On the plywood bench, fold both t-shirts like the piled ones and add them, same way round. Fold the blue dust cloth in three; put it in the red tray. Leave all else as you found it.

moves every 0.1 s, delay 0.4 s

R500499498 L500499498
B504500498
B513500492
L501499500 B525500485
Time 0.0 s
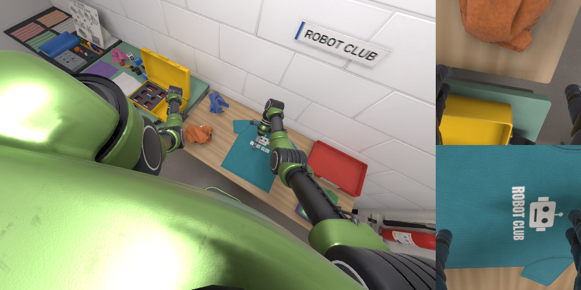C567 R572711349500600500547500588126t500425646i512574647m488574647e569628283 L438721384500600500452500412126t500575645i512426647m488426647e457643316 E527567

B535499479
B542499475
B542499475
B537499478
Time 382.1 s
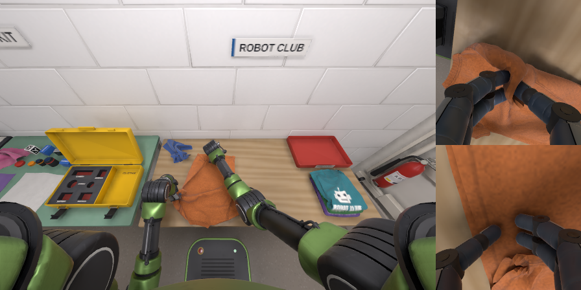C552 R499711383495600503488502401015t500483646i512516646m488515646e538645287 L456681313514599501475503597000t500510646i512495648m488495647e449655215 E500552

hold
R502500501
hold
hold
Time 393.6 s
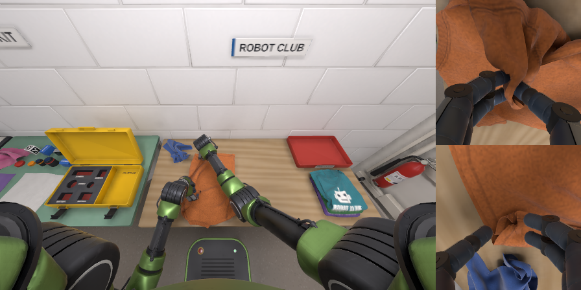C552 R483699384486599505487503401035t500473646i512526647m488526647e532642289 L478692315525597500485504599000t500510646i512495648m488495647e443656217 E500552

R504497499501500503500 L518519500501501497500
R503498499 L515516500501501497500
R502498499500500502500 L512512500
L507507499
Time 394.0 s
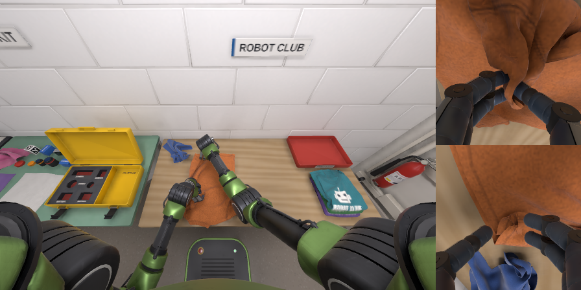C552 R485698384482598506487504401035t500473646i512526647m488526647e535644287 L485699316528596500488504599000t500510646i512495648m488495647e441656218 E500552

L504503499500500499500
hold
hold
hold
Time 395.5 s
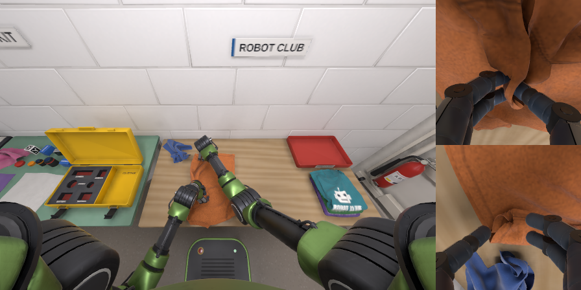C552 R482699382484599506487504401039t500471646i512528647m488528647e533643287 L489704316531595500489504599000t500510646i512495648m488495647e440656219 E500552

R498515498499500498500
R499508499
hold
R501501498
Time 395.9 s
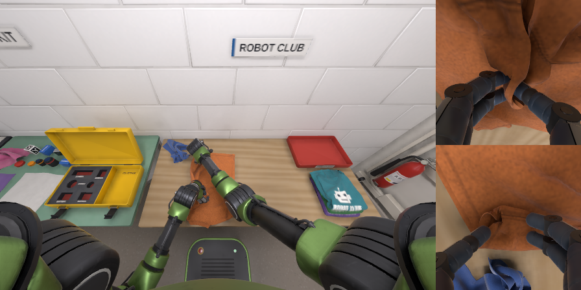C552 R477706380493600503488502401040t500471646i512528647m488528647e527639290 L490704316531595500489504599000t500510646i512495648m488495647e440656219 E500552

hold
hold
hold
hold
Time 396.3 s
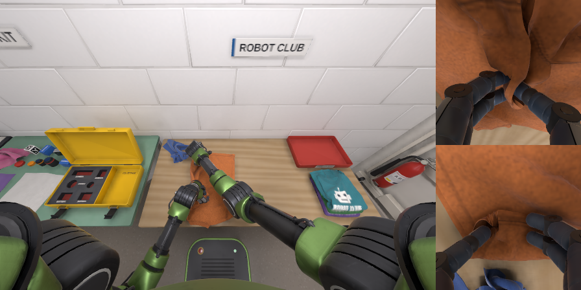C552 R476710379494600502488501401040t500471646i512528647m488528647e526638291 L490704316531595500489504599000t500510646i512495648m488495647e440656219 E500552

Rt500505500i500496500m500496500
Ri500495500m500495500
Rt500505500i500495500m500495500
Rt500505500i500495500m500495500
Rt500505500i500495500m500495500
Rt500505500i500495500m500495500
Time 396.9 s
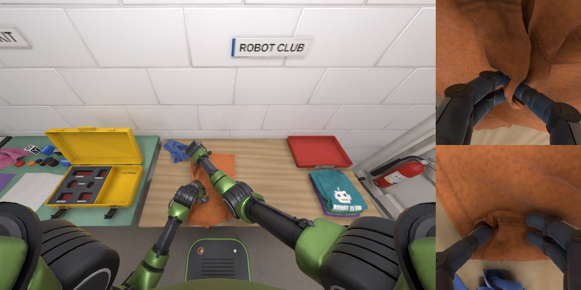C552 R476710379494600502488501401036t500473646i512527647m488526647e526638291 L490704316531595500489504599000t500510646i512495648m488495647e440656219 E500552

Rt500505500i500495500m500495500
Rt500505500i500495500m500495500
Rt500505500i500495500m500495500
Rt500505500i500495500m500495500
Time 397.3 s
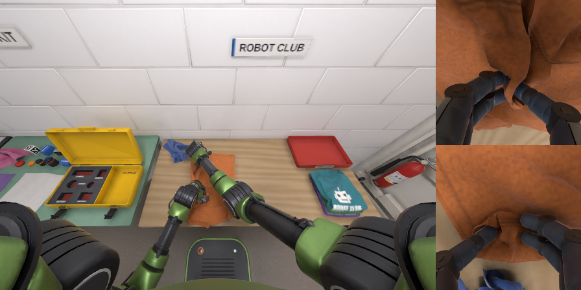C552 R476710379494600502488501401025t500479646i512521647m488521647e526638291 L490704316531595500489504599000t500510646i512495648m488495647e440656219 E500552

Rt500506500i500495500m500495500
Rt500506500i500495500m500495500
Rt500506500i500495500m500494500
Rt500506500i500494500m500494500
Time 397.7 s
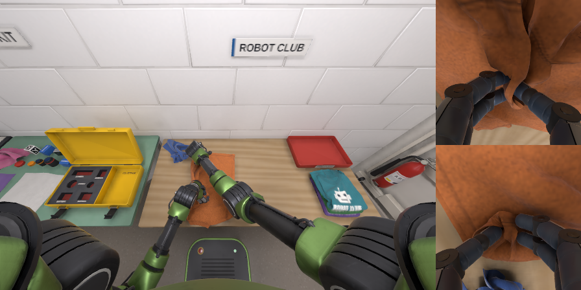C552 R476710379494600502488501401014t500485646i512516647m488516647e526638291 L490704316531595500489504599000t500510646i512495648m488495647e440656219 E500552

Rt500506499i500494499m500494499
Rt500507499i500493499m500493499
Rt500502499i500492499m500492499
Rm500497499
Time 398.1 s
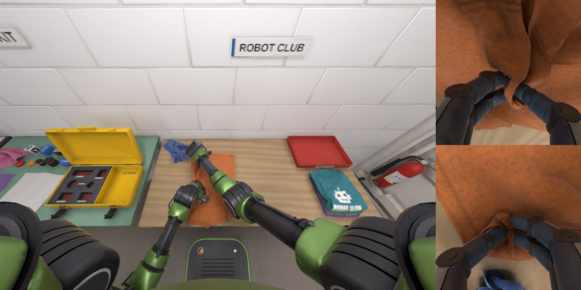C552 R476710379494600502488501401003t500491646i512511647m488511647e526638291 L490704316531595500489504599000t500510646i512495648m488495647e440656219 E500552

Rt500508497i500494497m500493497
Rt500515494i500491495m500489495
Rt500521490i500486493m500484493
Rt500522489i500484492m500483492
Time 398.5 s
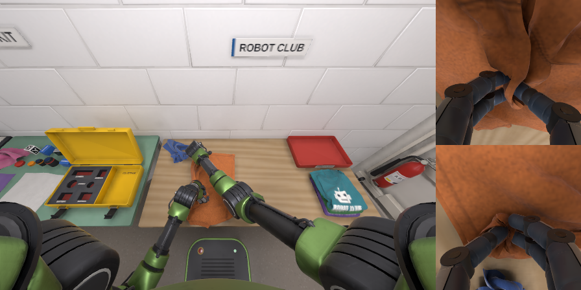C552 R476710379494600502488501401000t500490647i512507649m488508649e526638291 L490704316531595500489504599000t500510646i512495648m488495647e440656219 E500552

hold
Rt500521489
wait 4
R501496500 L500499499
R502492502
R503487504 L499498498
R504483505501500501500 L499497497500500501500
R506481507501500502500 L499497497
R508483507501500503500 L499497497
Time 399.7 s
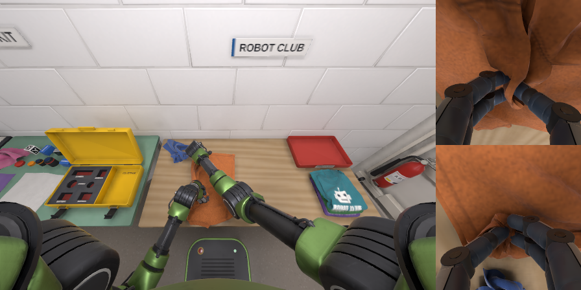C552 R476709379494600502488501401000t500493647i512507648m488508648e526638291 L489704316531595500489504599000t500510646i512495648m488495647e440656219 E500552

R512487509501501503500 L499498496
R515492511501501503500i500484492 L499498496
R517497512500500504500 L499499496
R518499511500500504500 L499499496
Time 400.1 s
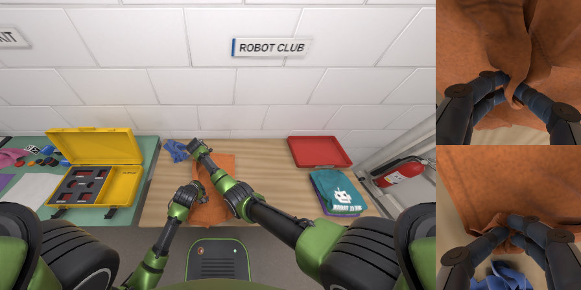C552 R477704381493600503488502401000t500493647i512507648m488508648e527638291 L489703315531595500488504599000t500510646i512495648m488495647e440656219 E500552

R519501510500500504500 L499500496
R518502509500500504500 L500500496
R516502507 L500500497
R512502505500500502500 L500499497
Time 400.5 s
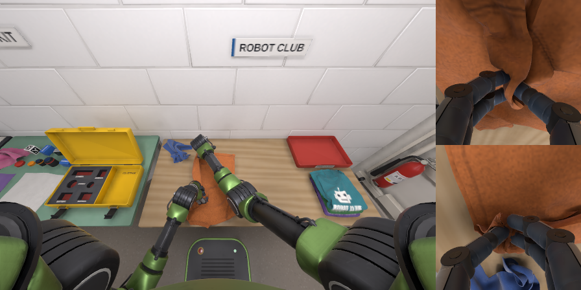C552 R482702385489599503487502401000t500493647i512507648m488508648e530639292 L488703315531595500489504599000t500510646i512495648m488495647e439656218 E500552

L500499498
R504500501501500501500
hold
hold
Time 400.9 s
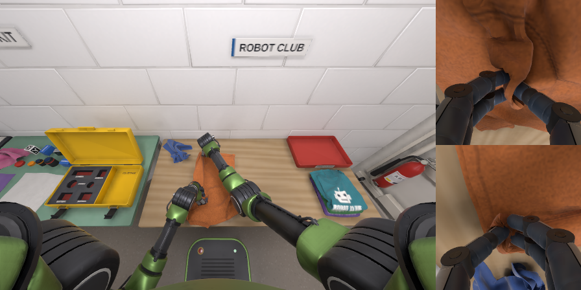C552 R487703388486599503487501401000t500493647i512507648m488508648e533640293 L488703314531595500488504599000t500510646i512495648m488495647e439656217 E500552

hold
hold
hold
hold
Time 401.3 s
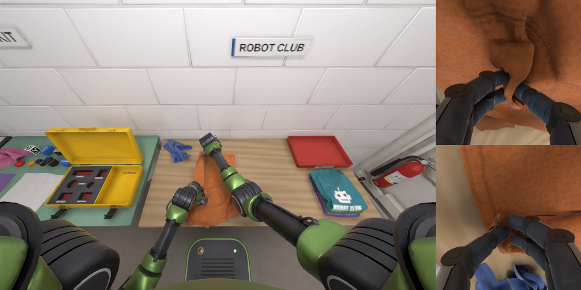C552 R489703389485599504487502401000t500493647i512507648m488508648e534640292 L488703313531595500488504599000t500510646i512495648m488495647e439655217 E500552

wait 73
R500501499 L502502499500501501500
R500504499 L504505498500502501500
R500508499500500499500 L506508497501504502500
R500511499 L508510496501504502500
R500510499 L507510496501504502500
R500508499500500499500 L506508497501503502500
hold
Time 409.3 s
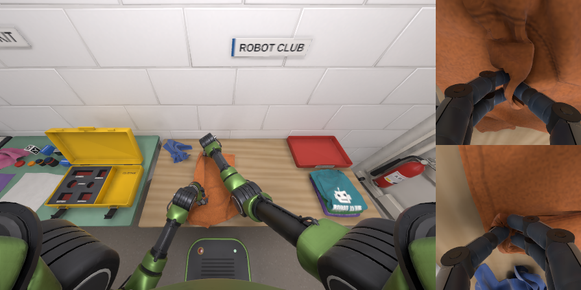C552 R488704389485599504487502401000t500493647i512507648m488508648e534640293 L488704313530595500490504599000t500510646i512495648m488495647e439656217 E500552

hold
R501500499
L501500499
hold
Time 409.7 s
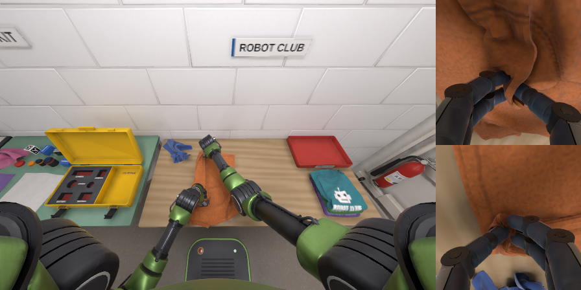C552 R488707389486599503487502401000t500493647i512507648m488508648e534640293 L490707312528596499494502600000t500510646i512495648m488495647e437656218 E500552

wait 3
Rt500519490i500486493m500485493 Lt500482491i500514493m500511494
Rt500506495i500497496m500496496 Lt500494496i500503497m500501498
Rt500490498i500510498m500509498 Lt500508499i500488499m500488500
Rt500483499i500515499m500514499 Lt500514500i500483499m500483500
Rt500482500i500516500m500515500 Lt500515501i500482500m500482501
Rt500490501i500510501m500509501 Lt500509500i500489500m500490500
Rt500497500i500504500m500503500 Lt500503500i500496500m500496500
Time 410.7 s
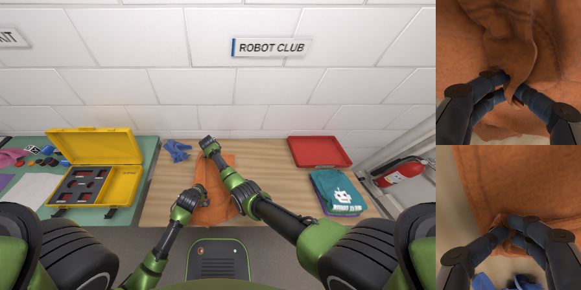C552 R488708389486599503487502401000t500493646i512508647m488509648e533639293 L491707312527596500494502600000t500510646i512494647m488494646e437656218 E500552

hold
Lt500499500
hold
hold
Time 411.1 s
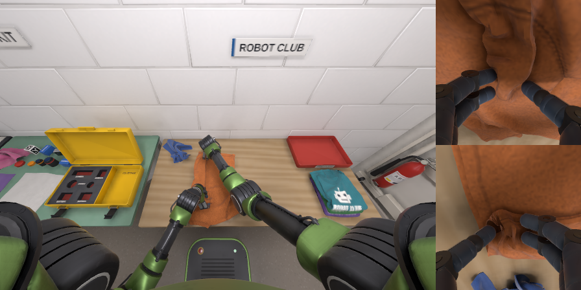C552 R488708389486599503487502401030t500476645i512523646m488523647e533639293 L491707312527596500494502600030t500525646i512477646m488477647e437656218 E500552

Ri500499500
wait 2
R501489499500500501500t500497500i500503500m500503500 L501488498t500503500i500497500m500497500
R503477498501500503500 L500476498
R510464495502500504500 L498463498500499500500
R520457490503501504500 L495457499i500499500
R534459484502503504500 L491460501501498500500
R545467479502504503500 L488468503501498501500
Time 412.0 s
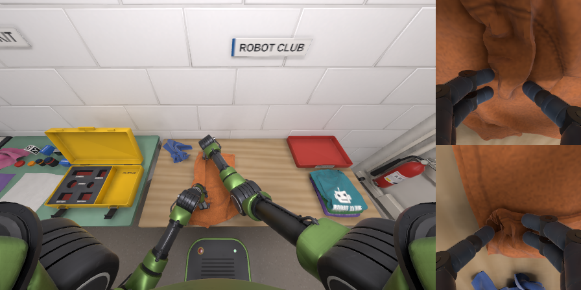C552 R488706389486599504487502401032t500474645i512524646m488524647e534639293 L491705312527596500494502600033t500526645i512475646m488475646e437656218 E500552

R553476475501505502500 L486477505
R556482473501505502500 L485483507501498501500
R557486471500505501500 L485487508502499502500
R556488469500505501500 L486490508502498502500
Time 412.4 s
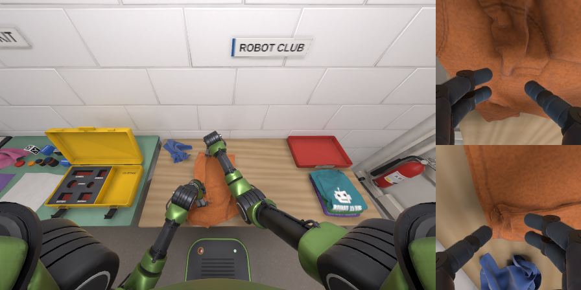C552 R497692385481598507485504401036t500473645i512526646m488526647e541647285 L488692313527596501493501600036t500527645i512474646m488474647e438656218 E500552

R555491466500505501500 L487492510
R553493463499506501500 L489494512502499502500
R549496459499505501500 L494495516
R544498455498505500500 L499497521503500502500
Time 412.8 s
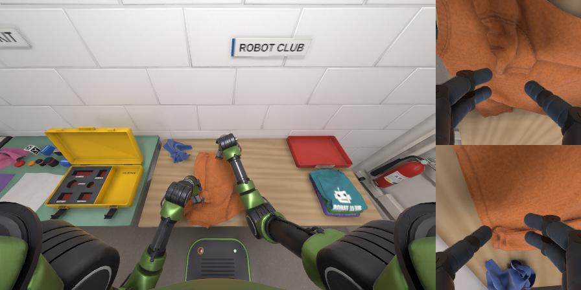C552 R513687377479597509480505402036t500473645i512526646m488526647e548652276 L483687315526596502491500600036t500527645i512474646m488474647e440656218 E500552

R538501450498504500500 L505498529504500501500
R535503447498504499500 L510499535504500501500
R531505444497504499500 L514500541504501501500
R529505443497503499500 L518499546504501502500
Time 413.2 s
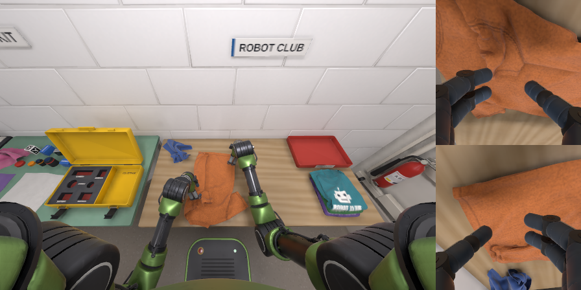C552 R529685365479597510474505404036t500473645i512526646m488526647e555657263 L480685320525597504490498599036t500527645i512474646m488474647e442657221 E500552

R526506442497503499500 L521499550505502502500
R524507442497502498500 L524499553505502502500
R520507444497502498500 L526499554504502501500
R516507447497502498500 L528499555504503501500
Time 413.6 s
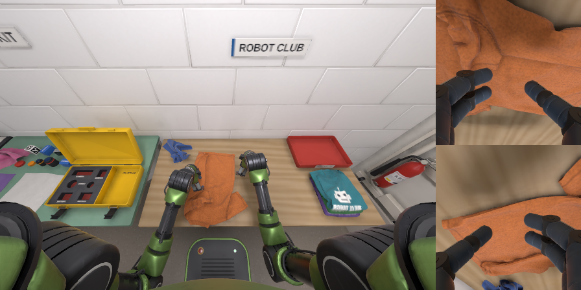C552 R541686347480597509469503405036t500473645i512526646m488526647e559660247 L483685332523597508491494599036t500527645i512474646m488474647e446659230 E500552

R510507453497501498500 L532500553503504502500
R505507459 L536502551503504502500
R501507465498500498500 L541504547502505503500
R498507470 L544508543502505503500
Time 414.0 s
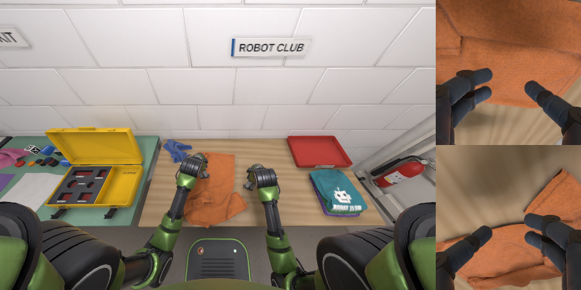C552 R549689326482598507466500406036t500473645i512526646m488526647e562658224 L493685352522597512494489599036t500527645i512474646m488474647e453660251 E500552

R495507475499500498500 L548510539502506503500
R492507480499500498500 L548512534502507502500
R491506485 L542511527502506502500
R491504491 L532509520501505501500
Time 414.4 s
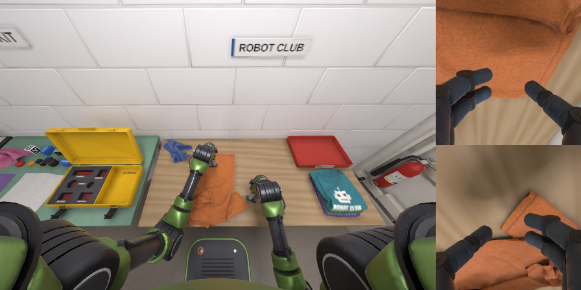C552 R550691314484599504466499406036t500473645i512526646m488526647e565655211 L506687368519597513500487599036t500527645i512474646m488474647e461656267 E500552

R494502495 L519505511
L508502505501501500500
R498500498 L502500500
hold
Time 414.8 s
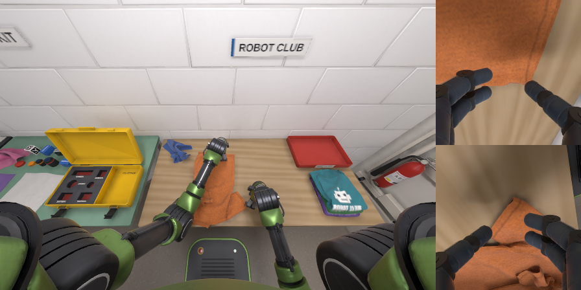C552 R547693308485599504466498406036t500473645i512526646m488526647e568653207 L520691378517598513507486599036t500527645i512474646m488474647e468651278 E500552

hold
hold
hold
hold
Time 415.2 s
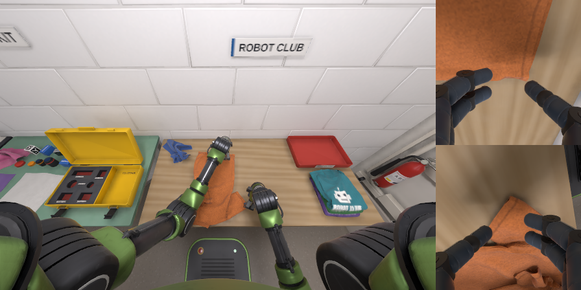C552 R546694308485599503466498406036t500473645i512526646m488526647e569653207 L522691379517598514508485599036t500527645i512474646m488474647e470651279 E500552

R499500499500500499500 L498499499
hold
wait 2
R499499499
hold
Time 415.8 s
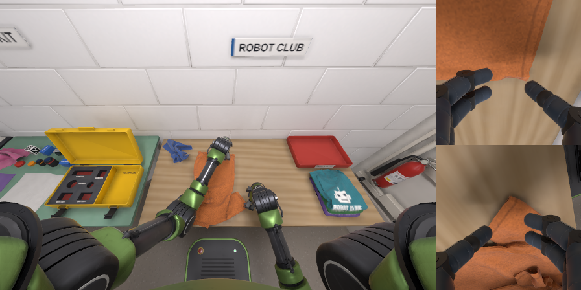C552 R546694308486599503466498406036t500473645i512526646m488526647e569653207 L522691379517598514508485599036t500527645i512474646m488474647e470651279 E500552

hold
R496501500500498500500 L504503502500503502500
R492504500501495500500 L509506505499507504500
R488509500501492500500 L515512509498511506500
R485513500501490499500 L518517512497513508500
R485518500501490499500 L518523511496514509500
R486522500500490498500 L516527510496513509500
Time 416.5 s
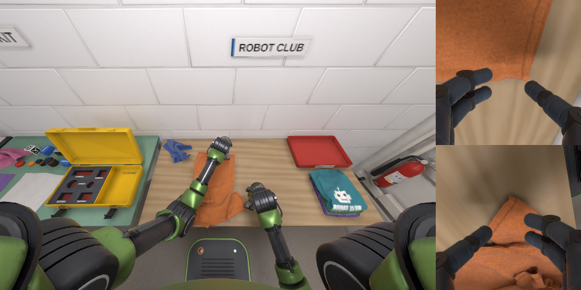C552 R546694308486599503466498406036t500473645i512526646m488526647e569653207 L522691379517598514508485599036t500527645i512474646m488474647e470651279 E500552

R490526500500491498500 L511530506496511507500
R493528500499493498500 L507530503496508506500
R496525499499495499500 L503526501497506504500
R498520499499497499500 L501519500498503503500
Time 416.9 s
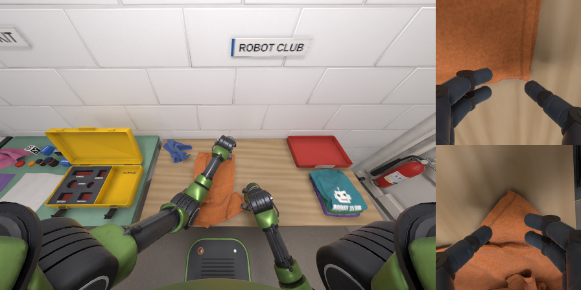C552 R542698308487599503476499403036t500473645i512526646m488526647e571653208 L528697383510599509522489597036t500527645i512474646m488474647e475646286 E500552

R499512499 L500511499
hold
L499501499
hold
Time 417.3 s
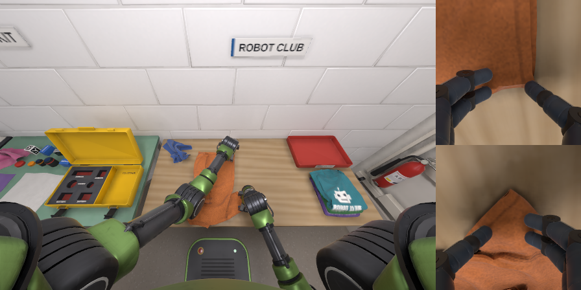C552 R539708309489599500485499401036t500473645i512526646m488526647e571654210 L531708384502600503534497594036t500527645i512474646m488474647e479640293 E500552

hold
hold
hold
R499500499 L499500499
L499501499
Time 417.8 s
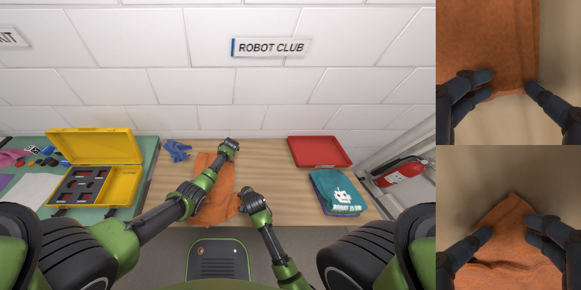C552 R539710309489599500485498401036t500473645i512526646m488526647e571654210 L531710385502600502534497594036t500527645i512474646m488474647e480640294 E500552

R499501499 L499502499
L500502499
L500502499
R499500499 L500502499
L499502499
hold
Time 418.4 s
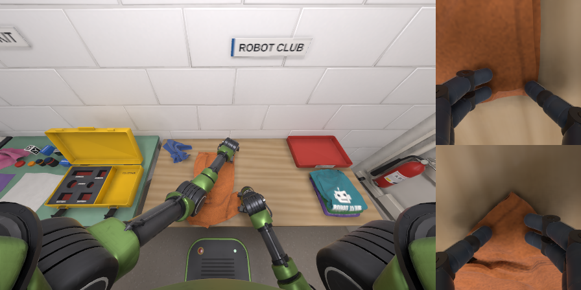C552 R539710309489599500485498401036t500473645i512526646m488526647e571654210 L531711384502600502534497594036t500527645i512474646m488474646e480640294 E500552

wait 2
R499501500
Li500500501
Lm500500501
R500500499
R500501499
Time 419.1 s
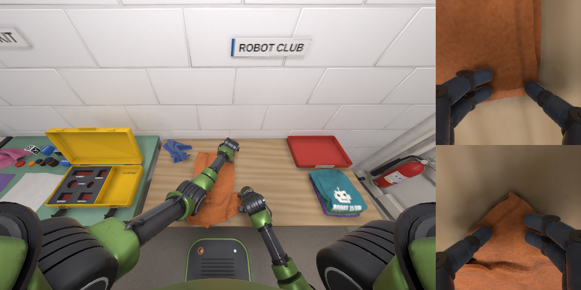C552 R539710309489599500485498401036t500473645i512526646m488526647e572654210 L531711385501600502534498594036t500527645i512474646m488474646e480639294 E500552

hold
hold
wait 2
R499501499
hold
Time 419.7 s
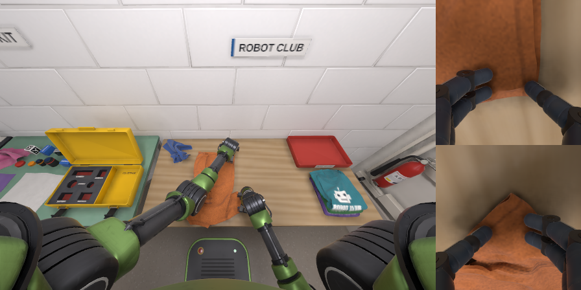C552 R539711309489599500485499401036t500473645i512526646m488526647e572654210 L531711385501600502534498594036t500527645i512474647m488474647e480639294 E500552

hold
hold
Rt500499501 L499501499m500499500
hold
hold
R499502499
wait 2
Rt500504500i500497500m500496500 Lt500496500i500504500m500504500
R499501498t500505500i500496500m500495500 L499502498t500495500i500505500m500505500
R499501497t500505500m500495500 Lt500495500i500505500m500505500
R499501496t500505500i500496500m500495500 L499502497t500495500i500505500m500505500
R499501496t500505500i500496500m500495500 L499501496t500495500i500505500m500505500
R499502496t500505500i500496500m500495500 L498502496t500495500i500505500m500505500
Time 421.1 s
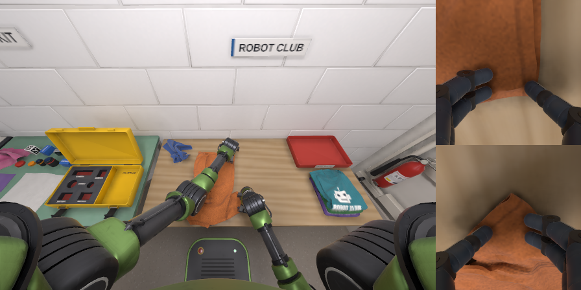C552 R539711309489599501485499401033t500474646i512525646m488524647e572654210 L531711385501600502534498594033t500525645i512475647m488475647e480639294 E500552

R499501496t500505500i500496500m500495500 L498502496t500495500i500505500m500505500
R499501495t500505500i500496500m500495500 L498502496t500495500i500505500m500505500
R499501495t500505500i500496500m500495500 L498502496t500495500i500504500m500505500
Rt500505500i500496500m500495500 Lt500495500i500504500m500505500
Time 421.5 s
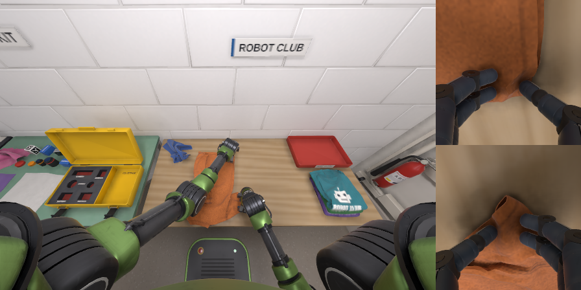C552 R539711308489599501485499401022t500480645i512520646m488518647e572654210 L531711384501600502534498594021t500519645i512481646m488481647e480640293 E500552

R499502498t500505500i500496500m500495500 Lt500495500i500504500m500505500
Rt500504500i500496500m500495500 Lt500495500i500504500m500505500
Rt500504500i500496500m500495500 Lt500495500i500504500m500505500
R500501499t500504501i500496501m500494500 Lt500495500i500504500m500505500
